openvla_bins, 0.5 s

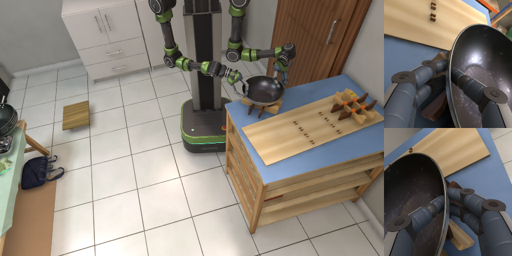R 306 -195 1561, 51 86 -2, -83 50 24, 0, tips 0 -8 145, 12 6 146, -12 5 146. L 522 -248 1584, -3 100 -7, -90 -6 -42, 0, tips 0 7 145, 12 -6 147, -12 -6 146. Base. Camera 1206, -8 -64 -76

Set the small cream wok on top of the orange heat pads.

129 133 133 129 128 128 1 128 107 140 128 143 135 128 145 138 129 132 133 128 129 127 0 128 150 140 128 109 138 128 113 135 128 128 128
